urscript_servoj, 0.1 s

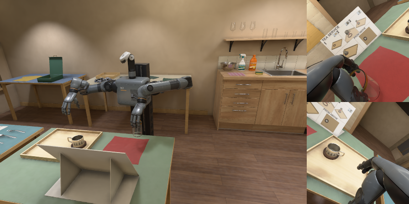R joints 1 77 18 139 69 -87 43, 470 -319 184, -1 -1 -100, 100 1 -1, 96, tips 17 -13 122, 29 106 123, 6 107 125, -18 107 121. L joints 68 101 -55 122 -97 63 -135, 496 234 163, 0 0 -100, -100 1 0, 56, tips 18 -12 124, 27 -85 125, 6 -85 125, -15 -78 121. Torso joints 532. Base. Camera 1426 697 704, -88 -32 -36, -33 94 -3
servoj([0.0256, 1.3437, 0.3144, 2.4231, 1.2113, -1.5128, 0.7525]) # right
rq_move(0) # right
set_thumb([0.017, -0.013, 0.122]) # right
set_index([0.029, 0.106, 0.123]) # right
set_middle([0.006, 0.107, 0.125]) # right
set_ring([-0.018, 0.107, 0.121]) # right
servoj([1.1807, 1.7560, -0.9561, 2.1329, -1.6952, 1.1078, -2.3525]) # left
rq_move(106) # left
set_thumb([0.018, -0.012, 0.124]) # left
set_index([0.027, -0.085, 0.125]) # left
set_middle([0.006, -0.085, 0.125]) # left
set_ring([-0.015, -0.078, 0.121]) # left
set_torso([0.532])
set_base([0.000, 0.000, 0.0000])

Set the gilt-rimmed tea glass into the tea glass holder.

servoj([0.0239, 1.3420, 0.3169, 2.4237, 1.2122, -1.5136, 0.7517]) # right
set_index([0.029, 0.106, 0.124]) # right
set_ring([-0.018, 0.106, 0.121]) # right
servoj([1.3142, 1.5303, -1.0227, 2.0603, -1.7799, 1.2092, -2.2800]) # left
rq_move(144) # left
set_thumb([0.022, -0.050, 0.114]) # left
set_index([0.025, -0.061, 0.121]) # left
set_middle([0.006, -0.069, 0.122]) # left
set_ring([-0.016, -0.078, 0.121]) # left
set_base([0.000, 0.000, 0.0001])
